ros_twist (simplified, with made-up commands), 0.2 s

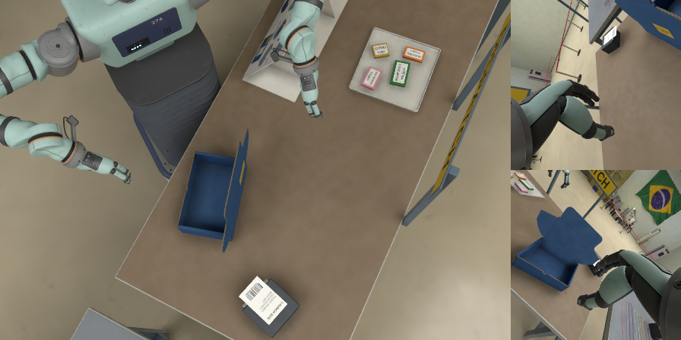R 428 -240 1114, 11 9 -99, 76 64 14, 50, tips 13 8 104, 17 70 105, 4 71 105. L 484 305 1058, 11 25 -96, -92 39 0, 51, tips 12 -8 104, 18 -71 105, 3 -71 105. Base. Camera 988 -50 2422, -29 9 -95, 47 88 -6

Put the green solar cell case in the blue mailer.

right_twist: {linear: {x: 0.000, y: 0.000, z: 0.000}, angular: {x: 0.00, y: 0.00, z: 0.00}}
right_gripper: {position: 0.050}
right_thumb: {thumb_x: 0.000, thumb_y: 0.000, thumb_z: 0.000}
right_index: {index_x: 0.000, index_y: 0.000, index_z: 0.000}
right_middle: {middle_x: 0.000, middle_y: 0.000, middle_z: 0.000}
left_twist: {linear: {x: -0.032, y: 0.117, z: -0.033}, angular: {x: -0.06, y: 0.06, z: 0.65}}
left_gripper: {position: 0.053}
left_thumb: {thumb_x: 0.000, thumb_y: 0.000, thumb_z: 0.000}
left_index: {index_x: 0.000, index_y: 0.000, index_z: 0.000}
left_middle: {middle_x: 0.000, middle_y: 0.000, middle_z: 0.000}
cmd_vel: {linear: {x: 0.000, y: 0.000}, angular: {z: 0.00}}
